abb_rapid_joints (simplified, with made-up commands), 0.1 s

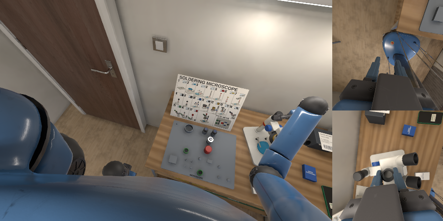R joints 22 25 90 -15 -101 44, 562 -471 272, 12 -32 -94, -94 -33 -1, 33. L joints 9 -52 136 0 -80 -9, 138 222 148, 5 0 -100, 0 -100 0, 42. Torso joints 831. Base. Camera 96 19 941, 49 16 -86, 30 -95 0
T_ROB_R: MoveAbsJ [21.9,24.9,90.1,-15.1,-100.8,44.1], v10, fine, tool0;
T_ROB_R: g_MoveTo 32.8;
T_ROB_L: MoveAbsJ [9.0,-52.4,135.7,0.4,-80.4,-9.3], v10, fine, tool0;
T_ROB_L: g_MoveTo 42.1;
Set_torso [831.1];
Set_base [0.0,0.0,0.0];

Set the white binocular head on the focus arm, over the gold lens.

T_ROB_R: MoveAbsJ [21.8,24.9,90.1,-15.3,-100.9,44.1], v20, fine, tool0;
T_ROB_R: g_MoveTo 22.0;
T_ROB_L: MoveAbsJ [9.5,-52.5,135.7,0.5,-80.3,-9.8], v20, fine, tool0;
Set_base [0.0,0.1,0.0];
